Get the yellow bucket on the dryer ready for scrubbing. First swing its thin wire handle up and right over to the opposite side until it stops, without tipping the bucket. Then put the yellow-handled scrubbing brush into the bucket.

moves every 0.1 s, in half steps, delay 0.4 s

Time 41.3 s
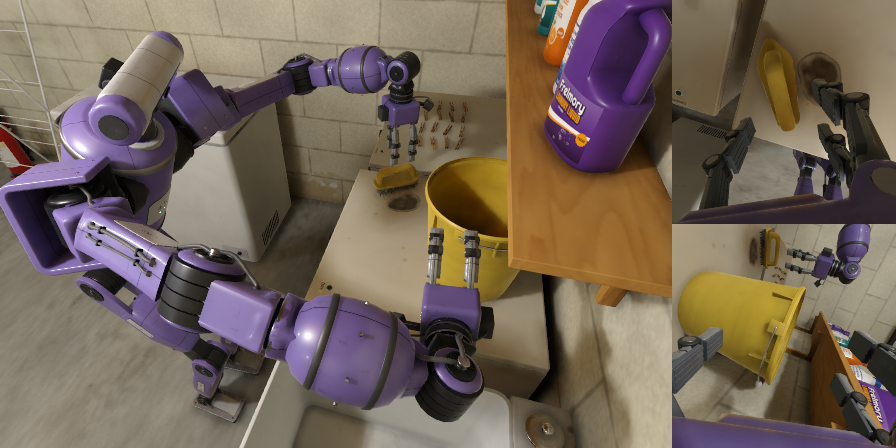C543 R542632366524522595497403523128e448602333 L535664505500600500528500404075e463622546

L503520503
L506540504500500500477
L508554504
L508558504
L503552503
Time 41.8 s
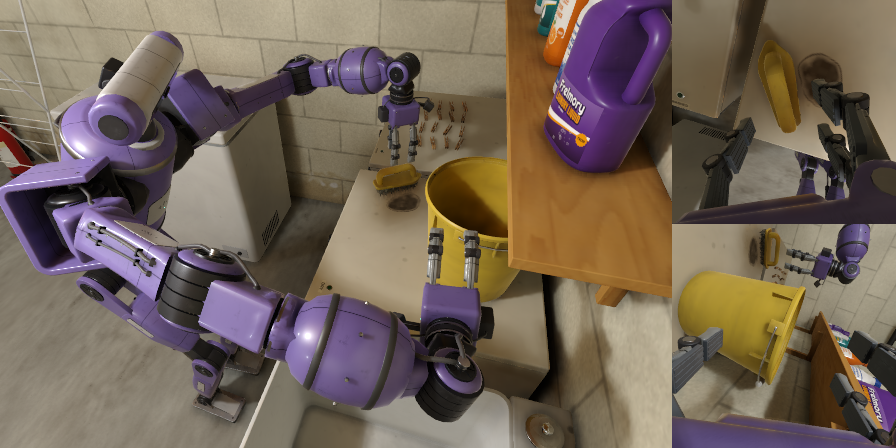C543 R541632366524522595497403523128e448602333 L535665505500600501528500404075e463622546

L500540500
L500530500
L500524500
L500514500
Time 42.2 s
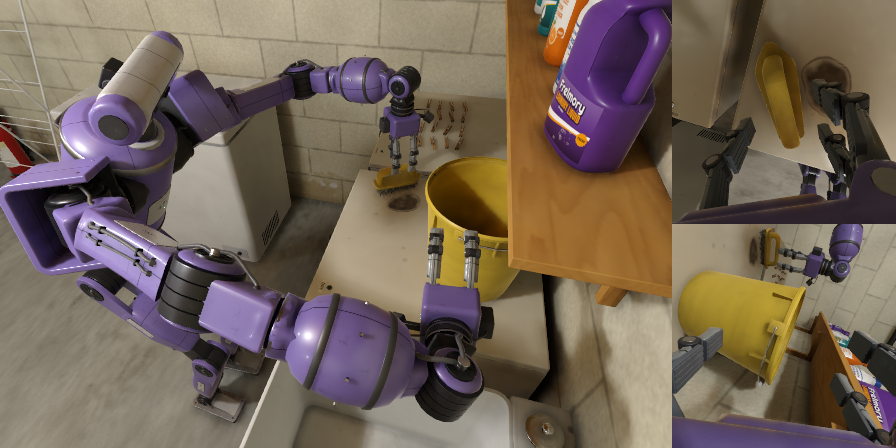C543 R542632366524522595497403523128e448602333 L536675506500600501528501404075e463626545

hold
hold
L500500500500498500460
L500500500500498500460
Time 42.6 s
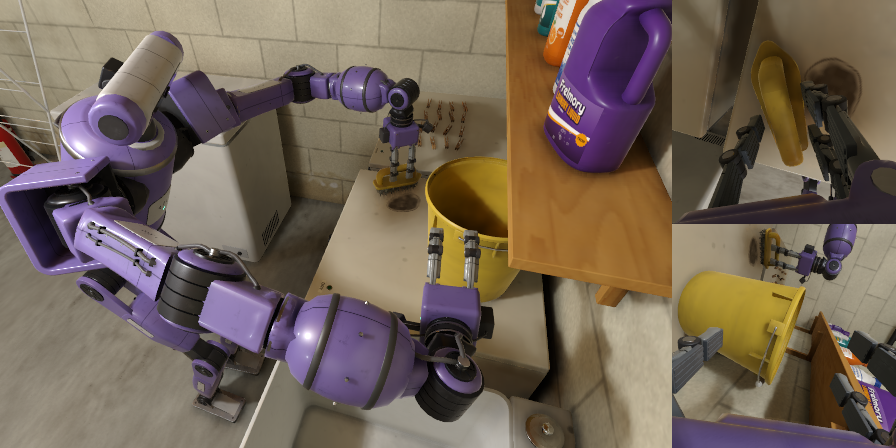C543 R541632366524522595497403523128e448602333 L536683506500600501528500404052e462629546

L500500500500500500460
hold
L500500500500500500460
L500500500498500501474
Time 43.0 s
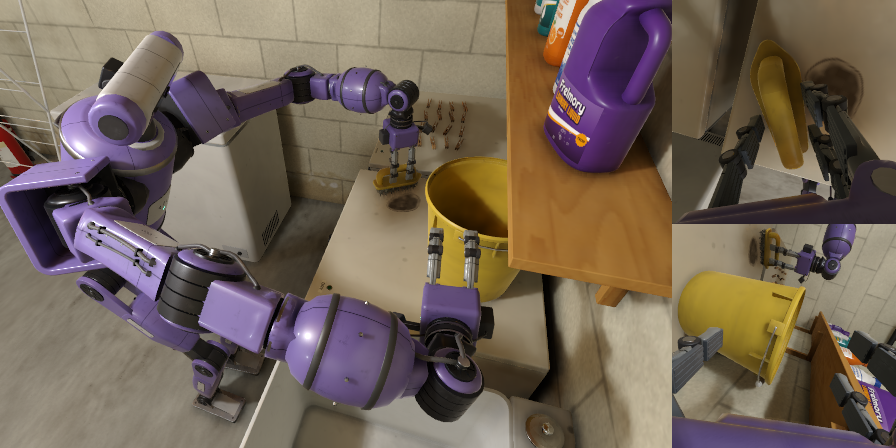C543 R541632366524522595497403523128e448602333 L536683506500600501529500404052e462630546

hold
L500500500500500500500
hold
hold
